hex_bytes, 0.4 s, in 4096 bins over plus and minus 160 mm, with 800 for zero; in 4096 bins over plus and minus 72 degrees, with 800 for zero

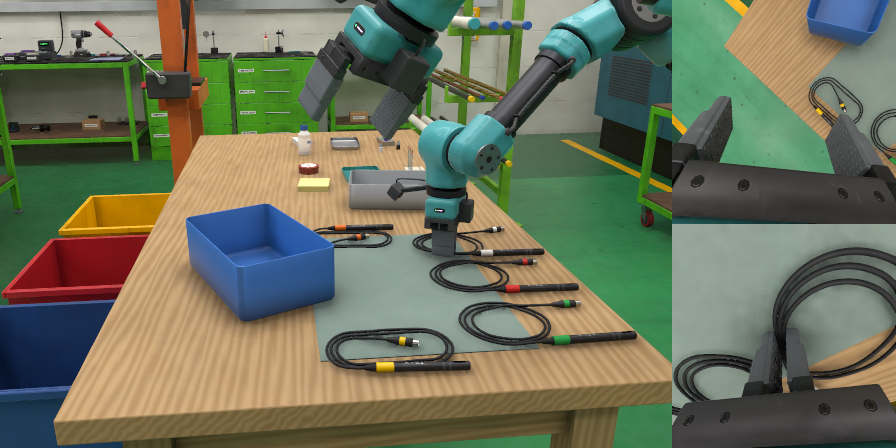R 193 429 1086, 1 100 0, 38 -1 93, 9. L 15 114 689, -50 84 20, 75 31 58, 94. Camera 445, 0 33 94, 100 1 0

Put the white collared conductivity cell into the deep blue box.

7FB83137B802800803FFF7FB7FD7FF8008007FF000
